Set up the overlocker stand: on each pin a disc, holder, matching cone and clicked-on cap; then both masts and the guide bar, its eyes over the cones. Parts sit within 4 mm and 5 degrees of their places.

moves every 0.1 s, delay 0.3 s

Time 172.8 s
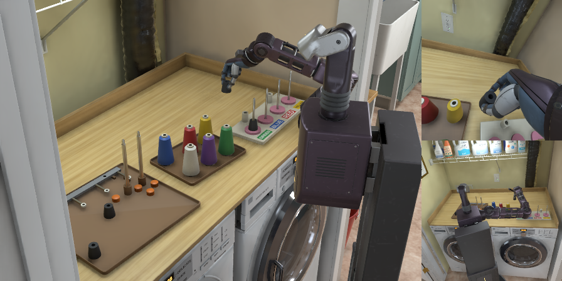C531 R514711693466593483452499588013t512520604i514555605m506537553r491536547l482535543e600692659

R553507527500514499500m500500501l500499500
R550507524501512500500t501507499r500500501l500499501
R539505518501508500500i501491498m500499502
R528504513500505500500
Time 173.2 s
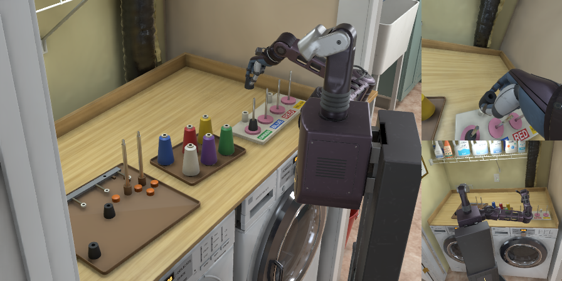C531 R537713706464593490472499596015t514520604i512556606m506538552r491536547l482535543e614694652

R514502506500503499500t500508498
hold
Rm500501499r500500499l501500499
hold
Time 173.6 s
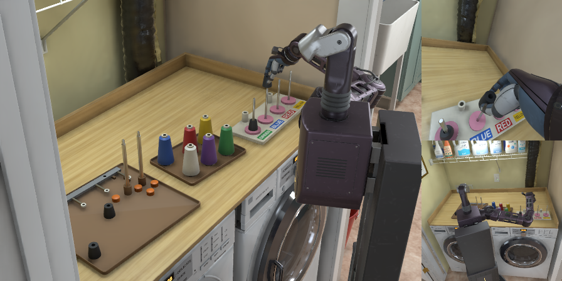C531 R549715712463593494480499598014t514520605i512556606m506537554r491536548l481534544e618696648

hold
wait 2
R497500499
hold
R497500499t499508498i502491497
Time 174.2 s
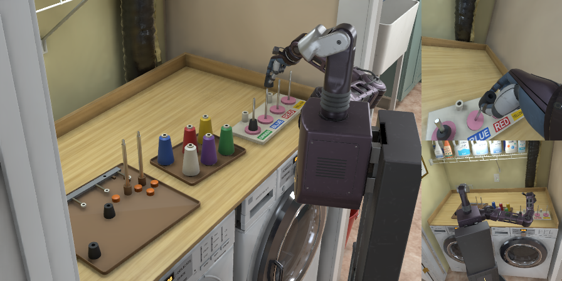C531 R550715712463593494480498598014t514520604i512556606m506538553r492536547l482534543e618696648

R498499499
hold
Rt500507499i501494499
Rm500499501r500500501l500500501
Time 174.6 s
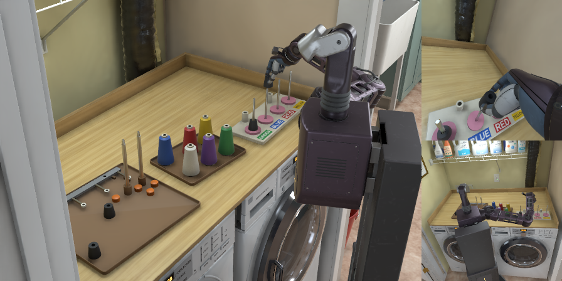C531 R549715712463593494480498598015t513519604i513555605m506538553r492536547l482534543e618696648

hold
Ri500493498
hold
hold
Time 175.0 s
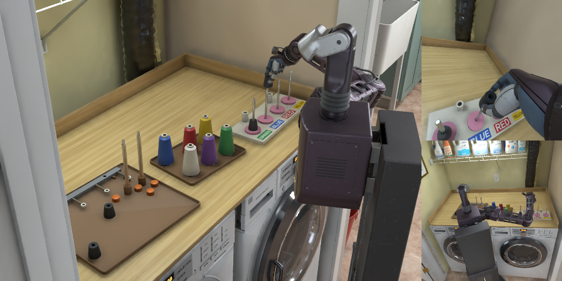C531 R549715712463593494480498598014t512520604i513556606m506537554r492536548l482534544e618696648

R498504499e498505500
R497507499
R497507499
R498503499
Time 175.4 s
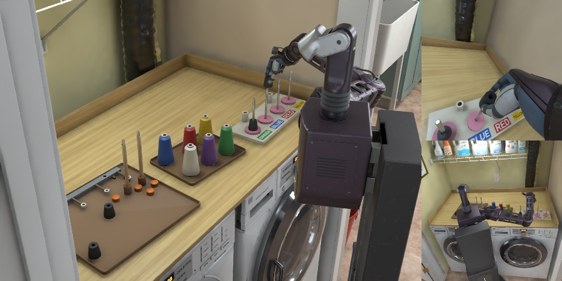C531 R549716712463593494480498598014t512519604i512555605m506537554r492536548l482534544e618696648

hold
hold
hold
R500500498
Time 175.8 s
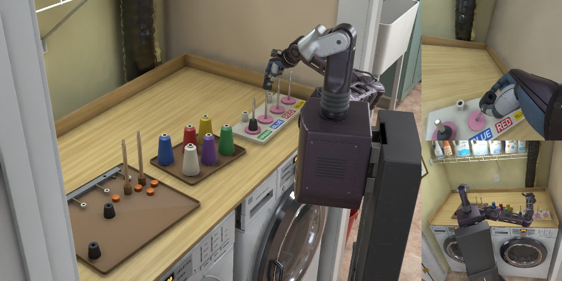C531 R548717712463593494480498598014t512519604i512555605m506537554r492536548l482534544e618697648

R500504498
R500508498
R499512499
R499516499
R499523499
R500529498t501508498i501491498
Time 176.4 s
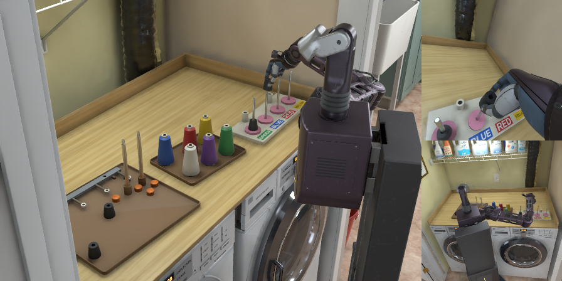C531 R549719712463593494480498598014t512520604i512556605m506537554r492536548l482534544e618698647

R500534498t501509498i502489497r500500499e501513494
R500536498t500510498i502487497m499501499l500501499
R500536499t500511498i503485496
R500536499500500500500t500512497i503484495
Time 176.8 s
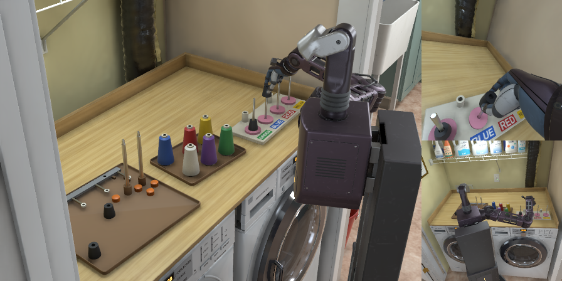C531 R548728712463593494480499598013t513521604i512557606m506537554r492536548l482534544e619700646

R500530498t500513497i502483495
R500524498t500513496
R500517498
R500513498r500501499
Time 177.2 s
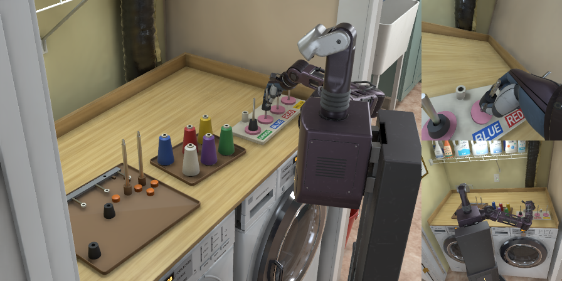C531 R548740712463593494480499598013t513522604i514556606m505538553r492536548l482535543e619703645

R500507499
hold
hold
hold
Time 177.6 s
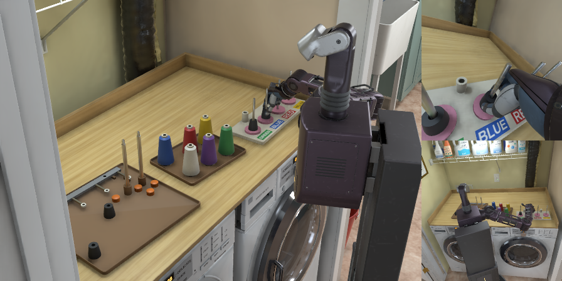C531 R548748712463593494480498598012t513522604i512556606m505538553r492536547l482535543e618705644

Rt500506499i501491498
Rt500501500i500499500
Rt500498500i500502500
Rt500496500i500504500
Rt499489500i500511499m500500502r500500501l500500501
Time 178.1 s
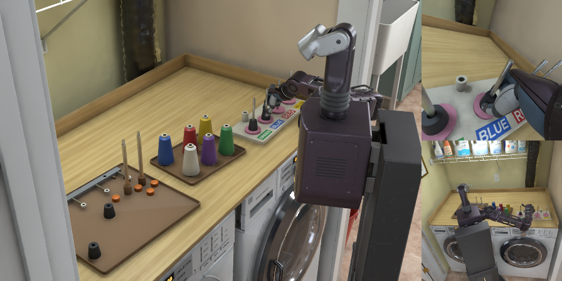C531 R548748712463593494480499598013t513521604i512556606m505538553r492537547l482535543e618705644

Rt499488500i500513499m500499505r500498505l501498504
Rt499494500i500508499m500498506r500499503l500499503
Rt500499500i500502500m500499506r500498505l501498504
Rm500500504r500500503l500499503
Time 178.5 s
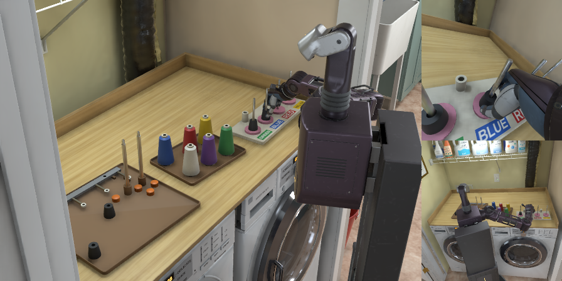C531 R549748712463593494480499598028t513512604i512567605m505538555r492536548l482535544e618705644

Ri500499500l501499503
R499494499i500499500m500500502r500500502
R499483499l500500501e501498500
R499466498l500500501e501493502
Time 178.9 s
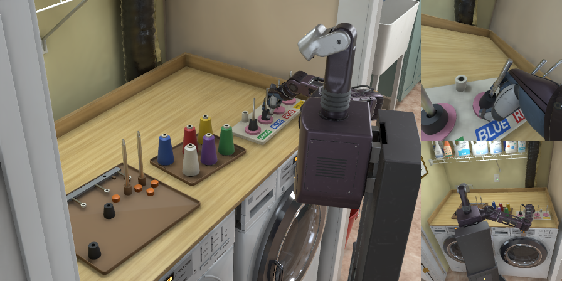C531 R549748712463593494480499598029t512511604i512569605m505537561r492535553l482533548e618705644

R499451498r500499501e502487504
R498442498500498500500e500483507
R497440497500496500500
R489449491500492500500
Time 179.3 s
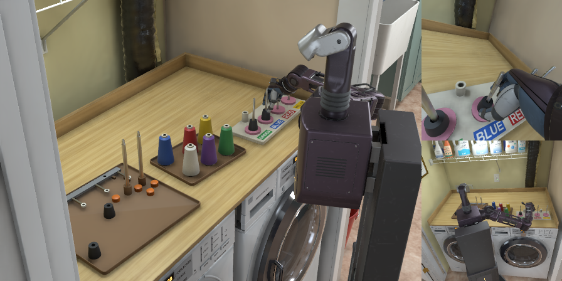C531 R549738712463593494481498598029t513511604i512568605m505536563r492534555l482533550e619703645

R478464481500488500500
R466480470500484500500
R458492462500481500500e490497508
R453498458500480500500e486498510
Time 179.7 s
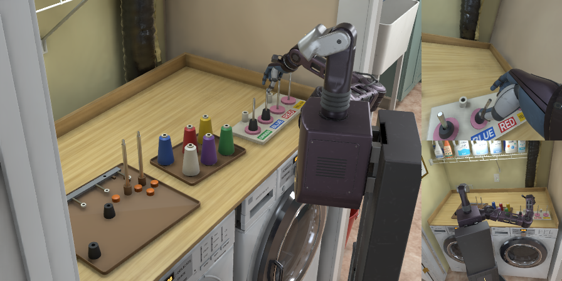C531 R545719709464593491472498596029t513511604i512568605m505536563r492534555l482533550e618697648

R450500456500479500500e483497512
R450500456500479500500e480493514
R450500455500479500500e478491515
R451498456499482500500e475488516
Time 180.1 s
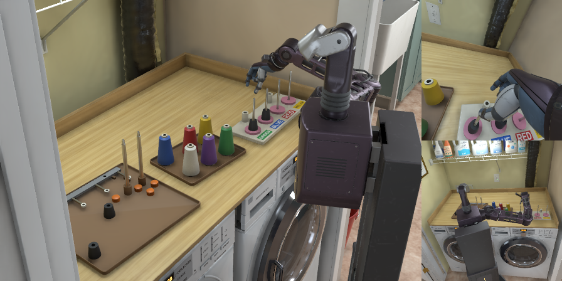C531 R532717696467593484452498588029t513511604i512568605m505536563r492534555l482533550e615696650

R451497455499484500500e473487516
R452495455500489500500
R452494454500495500500
R452492454500501500500
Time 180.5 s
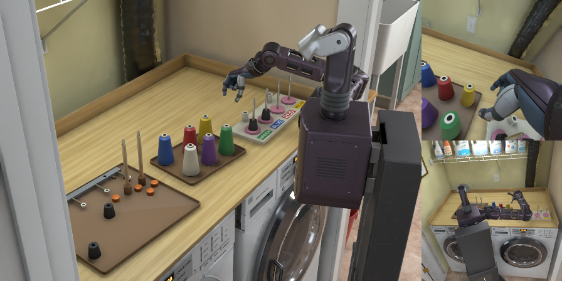C531 R511716678473593475430499571029t513511604i512568605m505536563r492534555l482533550e604691657

R452492454499504501500
R453491454500505501500
R453490454500505501500
R453489454500506500500
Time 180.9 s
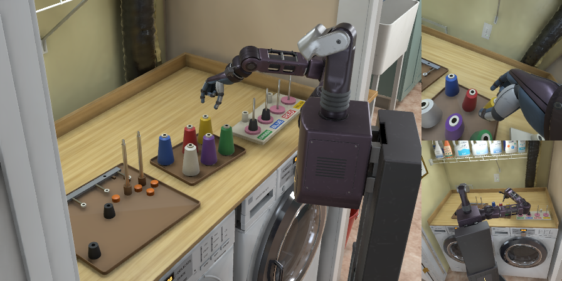C531 R494714661474593474428499569029t513511604i512568605m505536563r492534555l482533550e590683663

R454488455499506500500e439469497
R454488454499505500500
R456489453500505500500
R457491451
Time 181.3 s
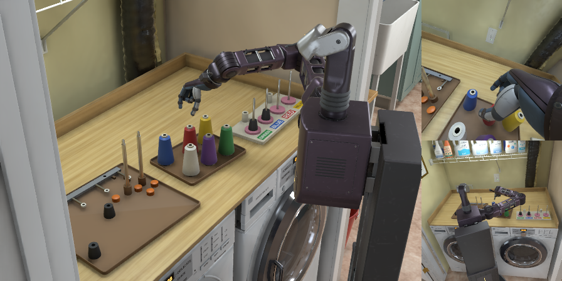C531 R478711646472593476433499574029t513511604i512568605m505536563r492534555l482533550e573675665

R458492450500499501500
R458492449500494501500e449484474
R460493449500491501500e453487472
R461494448500488500500e457489471
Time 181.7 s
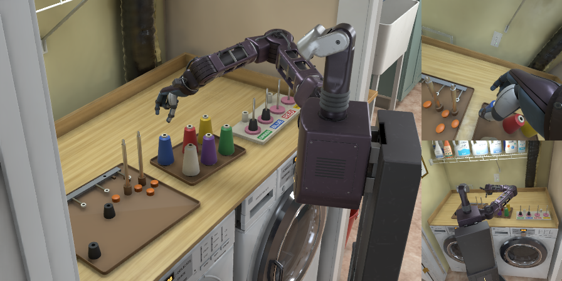C531 R460707627471593477436499577029t513511604i512568605m505536563r492534555l482533550e544662657

R463497447500486500500e460494470
R463501447500484500500e463500470
R464508448500482501500e465504469
R467518451500480501500
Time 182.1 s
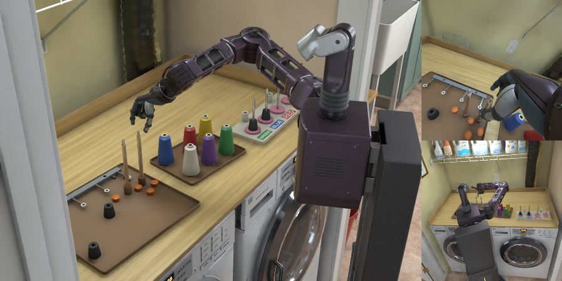C531 R447705610474593474427499569029t513511604i512568605m505536563r492534555l482533550e531659649

R471529456499479501500
R476541465499479501500
R482552475500480501500
R489559485500483501500e487534489
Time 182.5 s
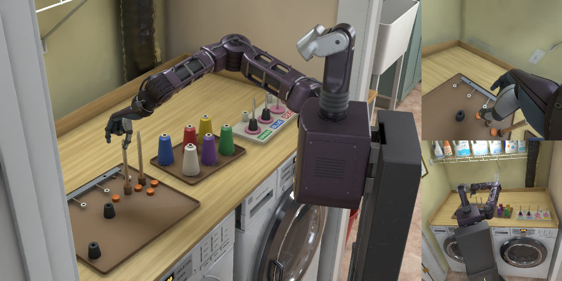C531 R434709591481593468413499550029t513511604i512568605m505536563r492534555l482533550e517659637

R495561493500486501500
R499553497500489501500
R501541499500493500500
R501525499500496500500
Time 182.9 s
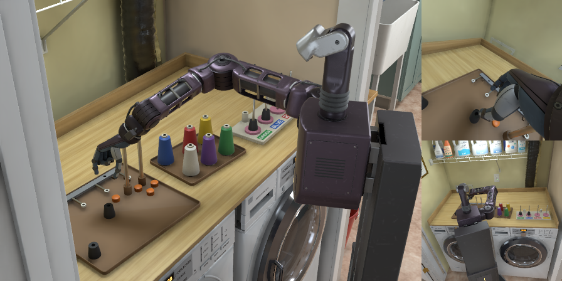C531 R427731581490593464403499526029t513511604i512568605m505536563r492534555l482533550e508674629

R501512499
hold
hold
hold
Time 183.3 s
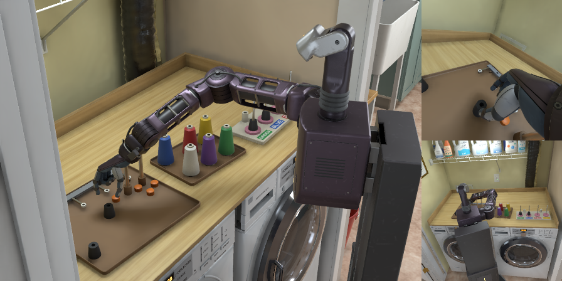C531 R427743581492593463402499519029t513511604i512568605m505536563r492534555l482533550e508681628

hold
hold
R503499499
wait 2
R501499499
R501499499
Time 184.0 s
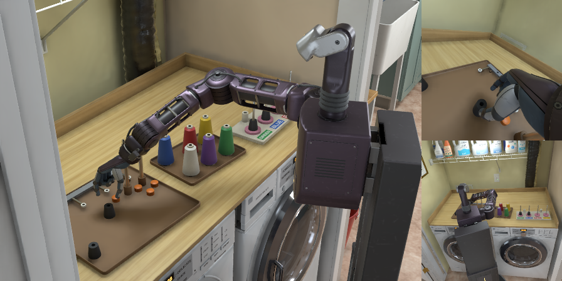C531 R427743582492593463402499519029t513511604i512568605m505536563r492534555l482533550e508681628

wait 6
R500508497
R500517495501500500500
R500523493
R500523494
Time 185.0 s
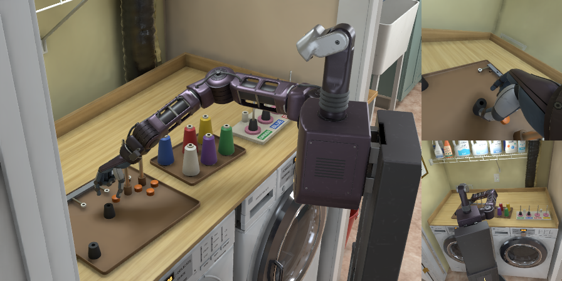C531 R427744582492593463402499519029t513511604i512568605m505536563r492534555l482533550e508682628

R500519495
R500514496
R501508497
R501503498
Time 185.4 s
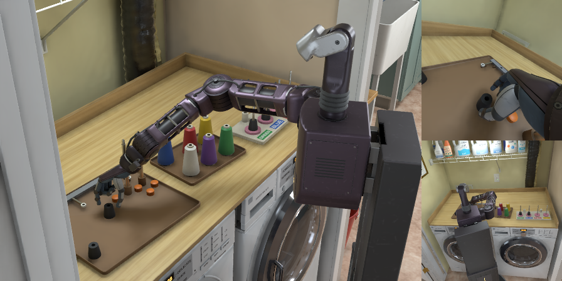C531 R427752580492593464402499519029t513511604i512568605m505536563r492534555l482533550e507687626

R501500499
hold
hold
Rt500505500i500495500
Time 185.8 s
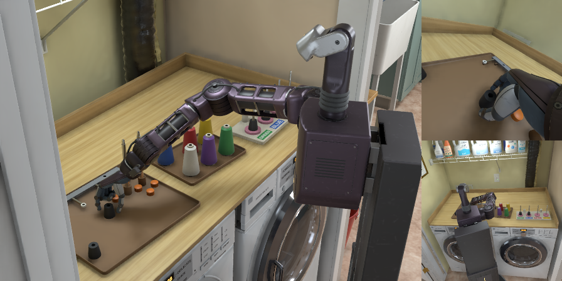C531 R427754579492593464402499519029t513511604i512568605m505536563r492534555l482533550e506689625

hold
Ri500495500
Rt500504500i500495500
Rt500504500i500495500
Rt500504500i500495500
Rt500504500i500495500
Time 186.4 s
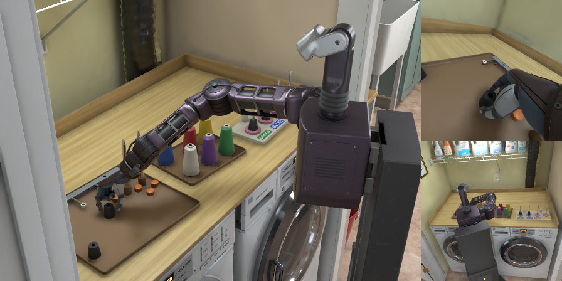C531 R427754579492593464402499519022t513515604i513564605m505536563r492534555l482533550e506689625

Rt500504500i500495500
Rt499500500i500498500
Rt500505499i501493498m500500499l500500499
Rt501511497i502488496m500500497r500500498l500500498
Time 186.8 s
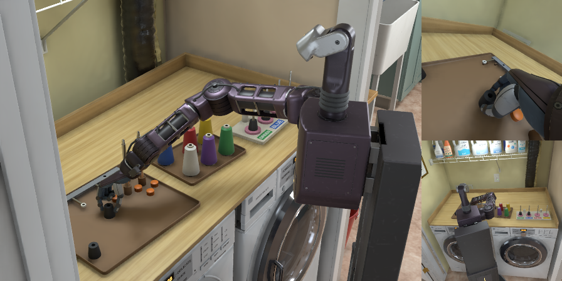C531 R427754579492593464402499519015t513519605i513558606m505536563r492534555l482533550e506689625

Rt502515496i502485496l501500498
R501496499i502487496m500500497r500500497l501500498e498495499
R501488499t501515496i501487496m500500497l501501498
R501475498i501486496r500500498
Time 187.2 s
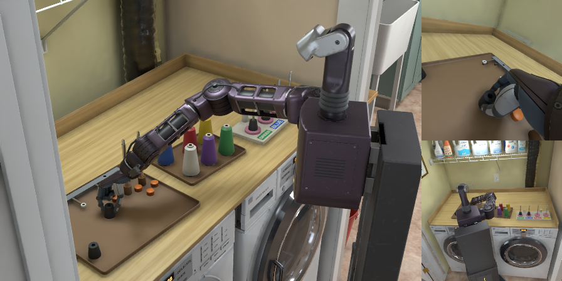C531 R427754579492593464402499519013t513520604i513556605m505536560r492534554l482533548e506689625

R501462498500502501500m500500497r500500498l500500498
R501449499500503501500
R503440500500505500500t502514496m500500497r500500498l500500498
R508437505500506499500e508460511
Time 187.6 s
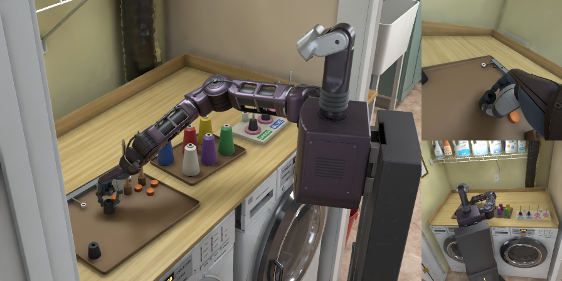C531 R427747579492593464402499520013t512521604i512556605m505536557r492534551l483533546e507684626

R514437510500507500500m500501498r500500498l500501498e514460516
R523444519500508500500e522463523
R533453526500508500500
R541465534500509499500m500501499r499501499l500501499
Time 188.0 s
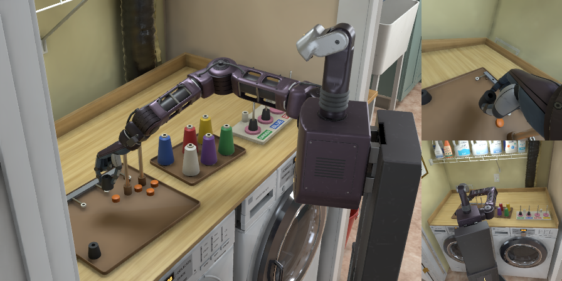C531 R429725581489593464404499527013t512521604i512556605m505537554r492534549l482534544e510670631

R546477539500508499500
R548485541500508499500
R549490542501507500500e550497535
R549492542501507500500t502514497r500501499
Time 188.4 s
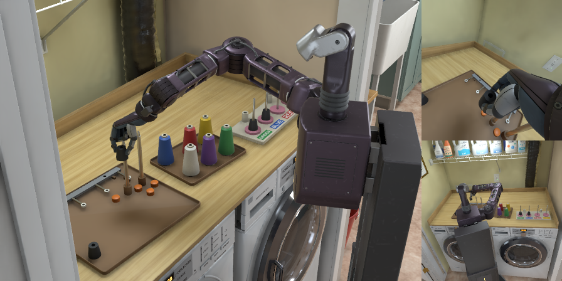C531 R442710593485593466407499538014t512521604i512556605m505538553r491534548l482535543e523662644

R549493543500506499500
R548494544500506499500
R547494545500506499500
R546495546500506500500
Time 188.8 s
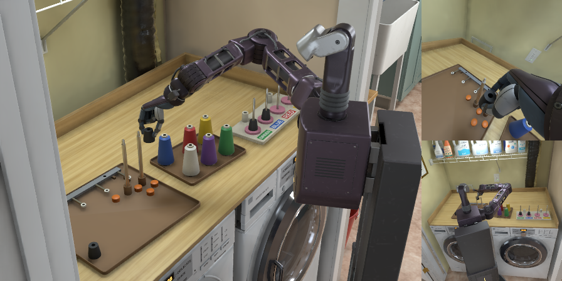C531 R460706610481593468411498546014t512521604i512556605m505538553r491535547l482535543e542662656

R545497546500507500500
R544498548500510499500
R542499549501513499500
R540500550501516499500
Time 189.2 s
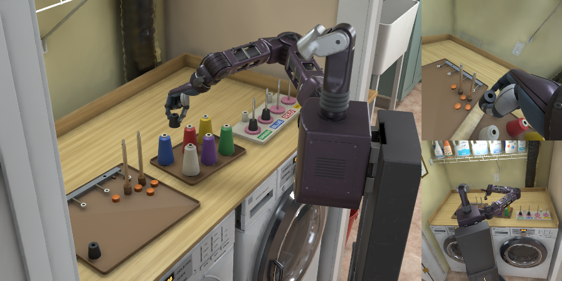C531 R475705625479593469415498552014t512521604i512556605m505538553r491535547l482535543e559667663

R539501551501518500500
R539502551500519499500e543526492
R539502551500520499500e540524491
R539503550500520499500e537517489
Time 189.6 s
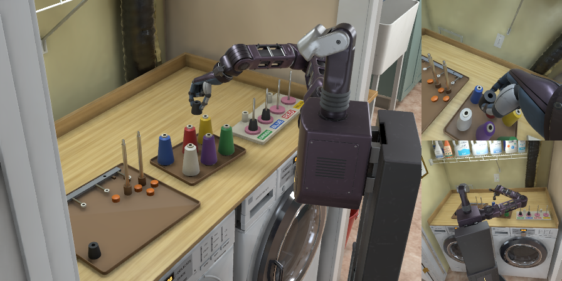C531 R492704647473593474427498568014t513521604i512556605m505538553r491535547l482535543e584679664

R539505550500519499500e536507488
R539504550501517500500e538499486
R540505550501515500500e537493485
R540504549501513500500e533493485
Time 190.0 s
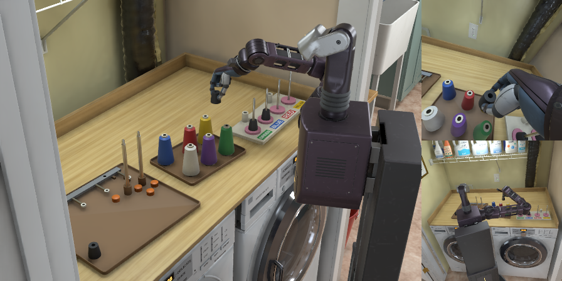C531 R505705664469593480444499583014t513521604i512556605m505538553r491535547l482535543e595685661

R540505549500512499500
R540506549500512500500
R541507548501514500500
R542508547501515500500
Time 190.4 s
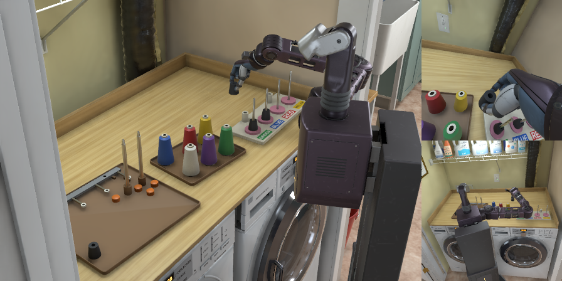C531 R522707686465593487462499592014t513521604i512556605m505538553r491535547l482535543e611684655

R542508546501516499500e510503493
R542508547500516500500e507503495
R541509546500516500500e502505498
R541509546500515500500
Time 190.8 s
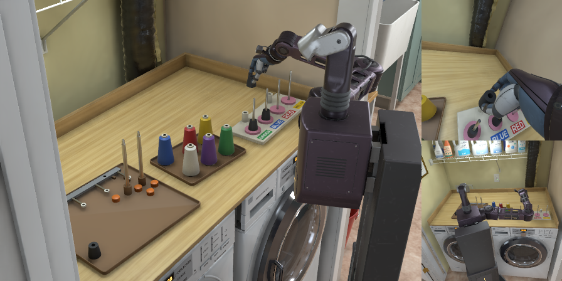C531 R538710704463593493480499598014t513521604i512556605m505538553r491535547l482535543e617684651

R539509543501514499500
R535508538501511499500
R526505528501507499500
R515503518501504500500
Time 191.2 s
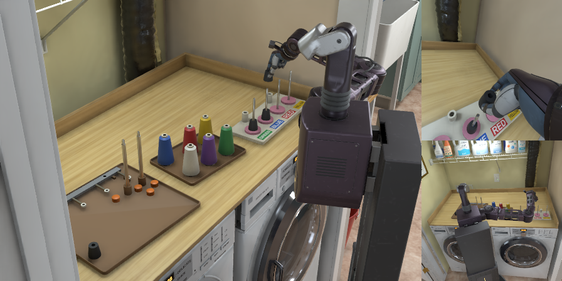C531 R554714722462593500499499600014t513521604i512556605m505538553r491535547l482535543e618685650

R506501508
R501500501
hold
hold
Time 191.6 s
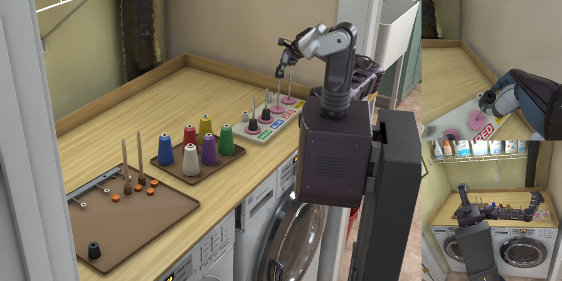C531 R561716731463593503506499600014t513521604i512556605m505538553r491535547l482535543e617685651

hold
hold
R497500499
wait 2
R498499498
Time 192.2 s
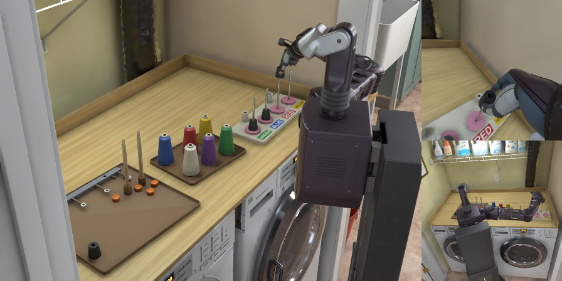C531 R562715731463593504506498600014t513521604i512556605m505538553r491535547l482535543e617685651

hold
hold
hold
hold
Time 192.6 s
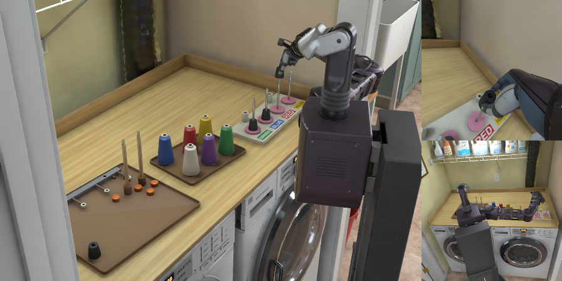C531 R561716731463593504506498600014t513521604i512556605m505538553r491535547l482535543e616685651

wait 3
R499503499
R500507500
hold
R500503499
hold
hold
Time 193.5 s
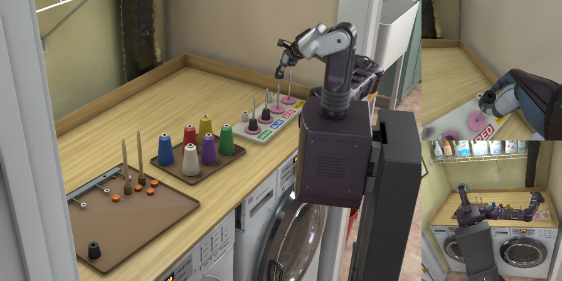C531 R561717731463593504506498600014t513521604i512556605m505538553r491535547l482535543e617685651

hold
R499500498
R499501498
R499504498
R499508498
R499512498
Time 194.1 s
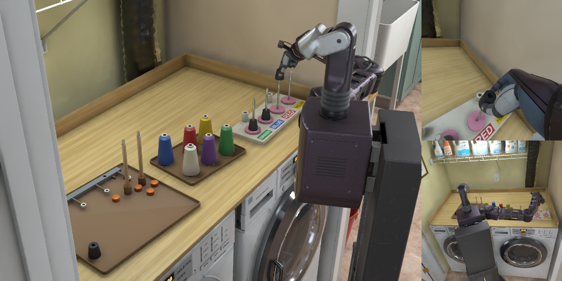C531 R561718731463593504506498600014t513521604i512556605m505538553r491535547l482535543e617685651

R499516498
R499522498
R499528498
R499534498e496511502
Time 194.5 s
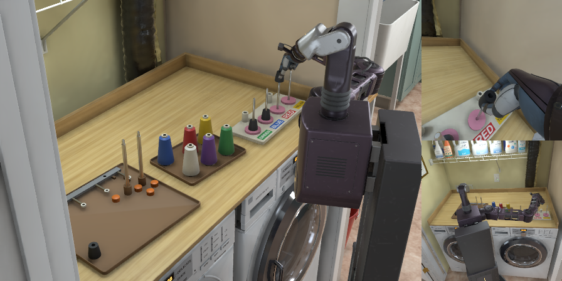C531 R561721731463593504506498600013t513521604i512557605m505538553r491535547l482535543e617686651

R499536498
R499537498
R499535498
R499529498
